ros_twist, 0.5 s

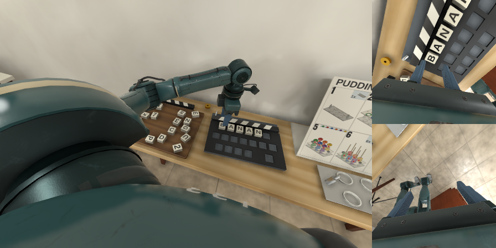R 307 -300 246, 0 1 -100, 0 -100 -1, 110. L 502 243 79, 0 2 -100, -74 -68 -2, 42. Base. Head 45 47. Camera 86 56 508, 48 48 -74, 70 -71 0

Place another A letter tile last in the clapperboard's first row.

right_twist: {linear: {x: 0.000, y: 0.000, z: 0.000}, angular: {x: 0.00, y: 0.00, z: 0.00}}
right_gripper: {position: 0.110}
left_twist: {linear: {x: -0.150, y: 0.235, z: 0.000}, angular: {x: 0.00, y: 0.01, z: 0.45}}
left_gripper: {position: 0.042}
cmd_vel: {linear: {x: 0.000, y: 0.000}, angular: {z: 0.000}}
head: {pan: 0.00, tilt: 0.00}
